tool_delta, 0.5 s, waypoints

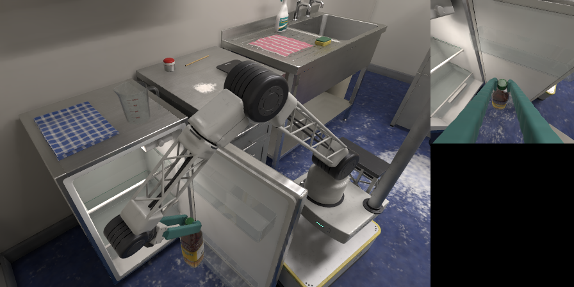R -110 947 628, 32 75 58, 88 -1 -48, 39. Camera 1414, 0 63 77, 100 0 0

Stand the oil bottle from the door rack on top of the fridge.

R623446354524501473491
